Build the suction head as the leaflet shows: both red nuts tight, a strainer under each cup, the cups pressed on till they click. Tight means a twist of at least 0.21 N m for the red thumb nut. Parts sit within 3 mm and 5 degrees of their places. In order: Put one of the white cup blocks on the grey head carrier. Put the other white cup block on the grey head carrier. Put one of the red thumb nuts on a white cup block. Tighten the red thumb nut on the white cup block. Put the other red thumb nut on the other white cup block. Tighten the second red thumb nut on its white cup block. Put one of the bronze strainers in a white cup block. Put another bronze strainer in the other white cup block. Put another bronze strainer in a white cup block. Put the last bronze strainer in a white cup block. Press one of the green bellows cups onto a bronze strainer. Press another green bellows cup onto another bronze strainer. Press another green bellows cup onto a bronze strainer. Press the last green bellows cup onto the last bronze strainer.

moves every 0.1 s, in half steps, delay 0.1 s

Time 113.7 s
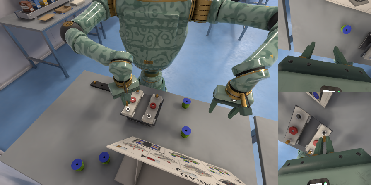C549 R484629344499600500410500455010e429570392 L579623326500600500407500536062e628556378

R500512496
R497512501
R499508502
R499504502
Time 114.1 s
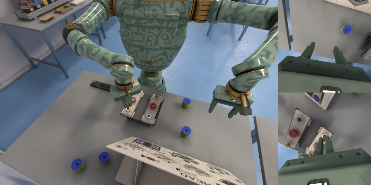C549 R484631342500600500410499455010e432571391 L579623326500600500407500536062e628556378

R499502502
hold
hold
R499500502
R498502503
